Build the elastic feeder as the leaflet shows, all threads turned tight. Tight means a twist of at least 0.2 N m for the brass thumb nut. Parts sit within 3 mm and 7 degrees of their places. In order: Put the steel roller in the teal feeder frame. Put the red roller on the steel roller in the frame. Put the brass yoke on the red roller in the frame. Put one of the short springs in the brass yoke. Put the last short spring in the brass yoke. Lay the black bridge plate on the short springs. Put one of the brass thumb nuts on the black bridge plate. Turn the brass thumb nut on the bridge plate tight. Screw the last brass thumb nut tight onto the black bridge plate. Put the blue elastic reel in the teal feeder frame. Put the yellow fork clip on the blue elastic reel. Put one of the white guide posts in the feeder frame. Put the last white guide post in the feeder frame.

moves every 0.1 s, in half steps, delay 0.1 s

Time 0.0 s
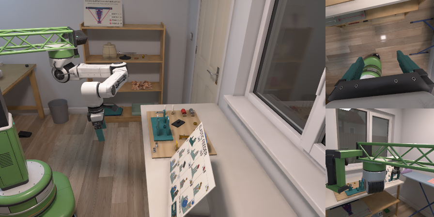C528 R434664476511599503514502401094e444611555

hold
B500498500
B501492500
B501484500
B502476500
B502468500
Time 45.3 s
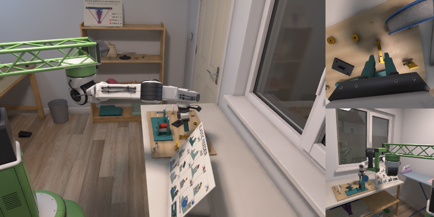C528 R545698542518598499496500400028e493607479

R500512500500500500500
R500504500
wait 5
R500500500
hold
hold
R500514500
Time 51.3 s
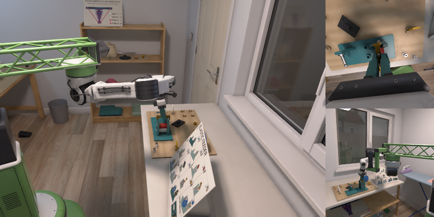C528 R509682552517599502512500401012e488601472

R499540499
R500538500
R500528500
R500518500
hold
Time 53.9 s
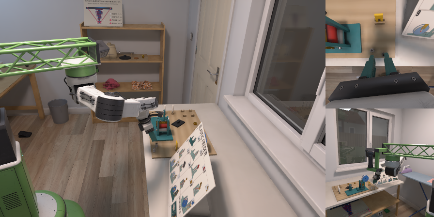C528 R495696511535593510527500404028e456604434

R497540492
R500524500501500499500
R500512500
hold
R501502501
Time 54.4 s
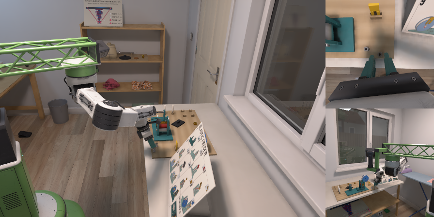C528 R495703508536593511529500404028e453611431

hold
R500500500
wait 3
R501514501499500501500
R503530503
R503538503
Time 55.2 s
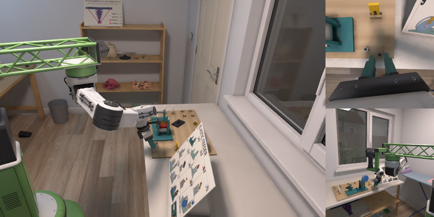C528 R495704509536593511529500404028e454612431

R503534500
R503528500
R503520500
hold
R500502500
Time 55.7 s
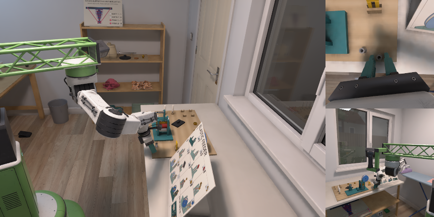C528 R496713509536593510529500404028e456620432

hold
R500500500500500500480
hold
hold
hold
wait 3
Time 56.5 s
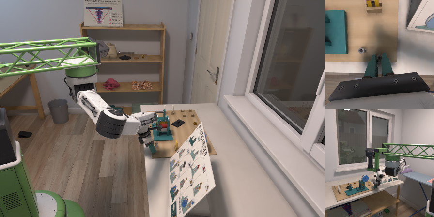C528 R496713509536593510529500404014e456620432

hold
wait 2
R500480500e503478505
R500458500
R499436501500502500500
R502424504500504500500
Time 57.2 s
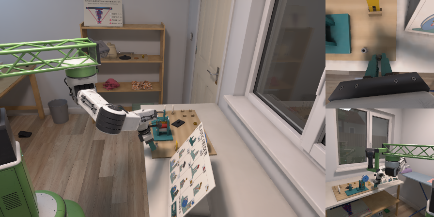C528 R496707509536593510528500404014e456616432

R509418524500506500500
R517420547500508500500
R524432569500508500500e561462554
R529446582500508500500e575472569
R533458590500508500500e580482579
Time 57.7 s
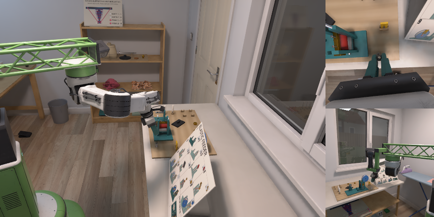C528 R500687520536593508522500402014e462603439

R533464593501508499500
R531464594501508499500
R531466592501508499500
R529472585500508500500
R524484572500508500500
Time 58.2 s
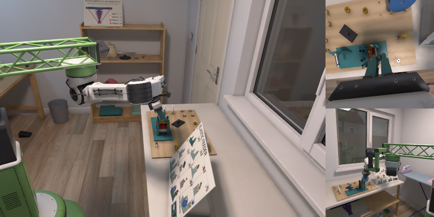C528 R509678545537593505515500401014e481599460

R514506544
R505524515
R501524499
R500514497
hold
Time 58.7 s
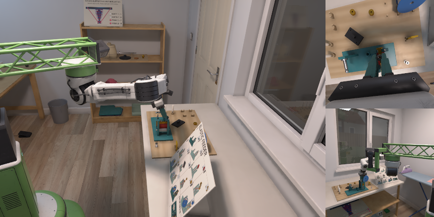C528 R511681552537593504512500401014e488601471

R500502500
hold
hold
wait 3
R499508499
R499518499
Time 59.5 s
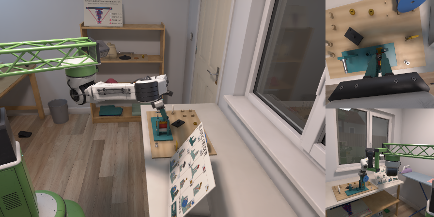C528 R511681552537593504512500401014e488602471

R499520499499500499500
R500516500
R500514500
R500514500
R500512500
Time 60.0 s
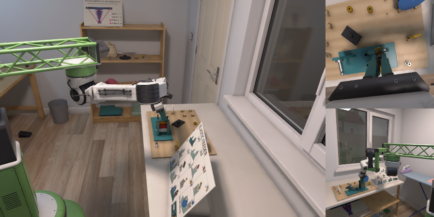C528 R511686552538593504512499401014e489605472

R500512500
hold
R499502499
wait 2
R499502499499500501510
R499502499499500501507
hold
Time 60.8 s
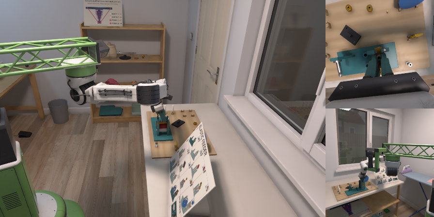C528 R511688552538593504512499401014e490606472

hold
hold
hold
R500488500
R500468500
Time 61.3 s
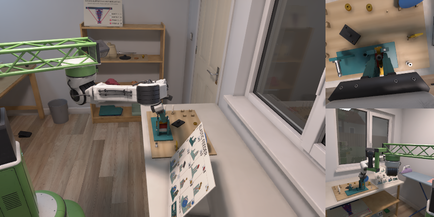C528 R511688552537593504512499401021e490606472

R498448496500496503500
R495434490499492510500
R488450468497488516500
R479492439494484522500
R473528415492482525500
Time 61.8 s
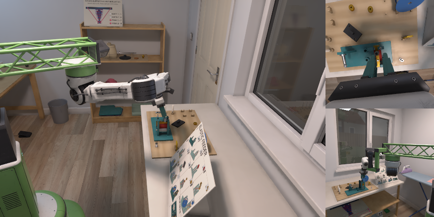C528 R509676547529596504519499402021e485599467

R472546411493482526500
R471556415494482524500
R474564418494482522500
R479570436494484519507
R486572464495488517500
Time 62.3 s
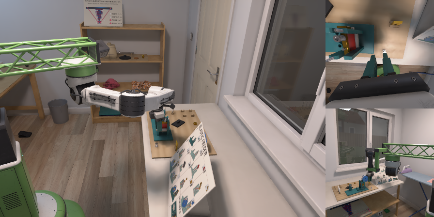C528 R502690525507600502535499406021e475608449

R493566486495490512500
R497552495
R499532499
R500516500
R500508500
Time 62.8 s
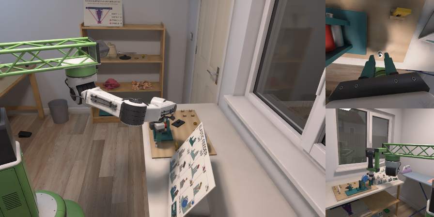C528 R501704522501600499541499409028e476617448

R500504500501500501500
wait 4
R500500500
hold
hold
R501518501
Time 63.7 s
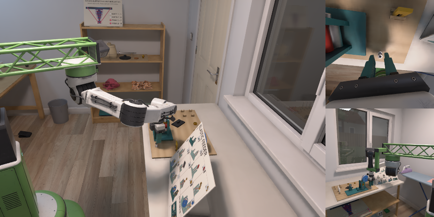C528 R501705522500600500541500409028e476618448

R503534500
R501536499
R500528500
R499516501
hold
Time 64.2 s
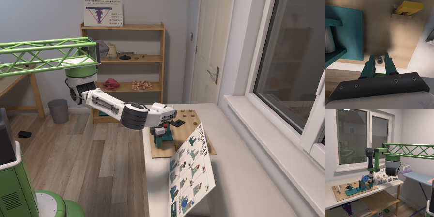C528 R501712522500600500541500409028e477622449

hold
R500500500499500499480
hold
hold
hold
hold
